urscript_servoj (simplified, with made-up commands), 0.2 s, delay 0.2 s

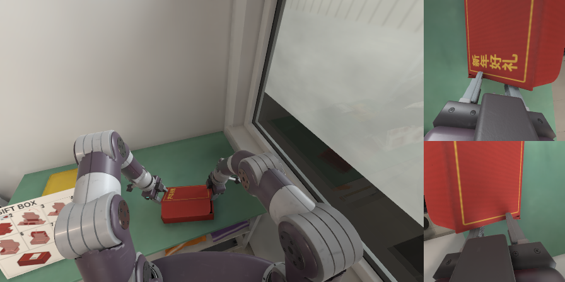R joints -20 20 69 56 27 31 -108, 442 7 117, 3 26 -97, 96 25 10, 50. L joints 18 32 36 94 41 24 -152, 421 243 118, 8 -26 -96, -99 8 -10, 51. Torso joints 794. Base. Camera 24 2 874, 72 0 -69, 1 -100 0
right: servoj([-0.3519, 0.3510, 1.1971, 0.9807, 0.4709, 0.5357, -1.8849])
right: rq_move(118)
left: servoj([0.3133, 0.5521, 0.6317, 1.6426, 0.7240, 0.4188, -2.6569])
left: rq_move(118)
set_torso([0.794])
set_base([0.000, 0.000, 0.0000])

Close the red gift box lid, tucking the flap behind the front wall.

right: servoj([-0.3501, 0.3163, 1.1999, 1.0218, 0.4408, 0.5311, -1.8427])
right: rq_move(122)
left: servoj([0.3115, 0.5605, 0.6245, 1.6433, 0.7111, 0.4198, -2.6377])
left: rq_move(119)
set_base([0.000, 0.000, 0.0004])
